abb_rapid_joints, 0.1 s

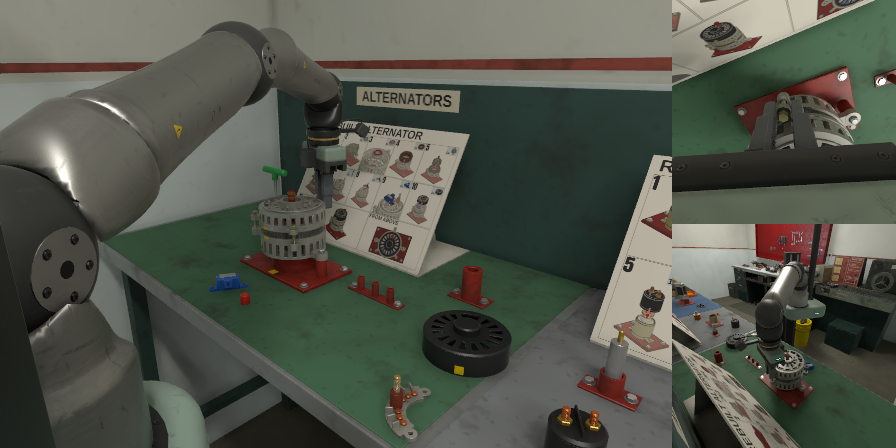R joints 30 68 -6 37 6 76 45, 652 -386 127, 0 1 -100, -98 -18 0, 15. Torso joints 545. Base. Camera -272 -118 404, 90 -29 -32, -31 -95 -1
MoveAbsJ [30.4,67.8,-6.4,36.5,6.4,76.1,45.2], vmax, fine, tool0;
g_MoveTo 14.8;
Set_torso [545.5];
Set_base [0.0,0.0,0.0];

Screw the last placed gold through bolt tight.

MoveAbsJ [31.4,68.8,-2.4,34.3,2.4,77.2,18.8], vmax, fine, tool0;
